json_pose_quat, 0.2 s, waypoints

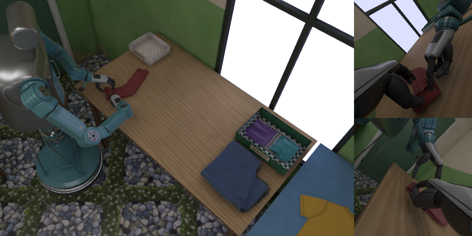R 408 -42 -1, -4 41 -91, -10 91 41, 0, tips 33 78 94, 29 110 122, 6 40 64. L 387 41 60, 24 -2 -97, -97 8 -24, 50, tips 15 -15 124, 21 -79 125, 4 -79 125. Base. Camera 304 -1265 1538, 22 53 -82, 94 -35 3
{"right": {"position": [0.408, -0.042, -0.001], "rotation": [0.009, 0.054, -0.977, -0.208], "gripper": 0.000, "thumb": [0.033, 0.078, 0.094], "index": [0.029, 0.110, 0.122], "middle": [0.006, 0.040, 0.064]}, "left": {"position": [0.387, 0.041, 0.060], "rotation": [0.083, -0.671, 0.731, -0.091], "gripper": 0.050, "thumb": [0.015, -0.015, 0.124], "index": [0.021, -0.079, 0.125], "middle": [0.004, -0.079, 0.125]}, "base": [0.000, 0.000, 0.000]}

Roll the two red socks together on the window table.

{"right": {"position": [0.408, -0.043, -0.001], "middle": [0.006, 0.040, 0.063]}, "left": {"position": [0.384, 0.040, 0.056], "rotation": [0.083, -0.671, 0.731, -0.090], "thumb": [0.016, -0.014, 0.124], "index": [0.021, -0.080, 0.125]}}
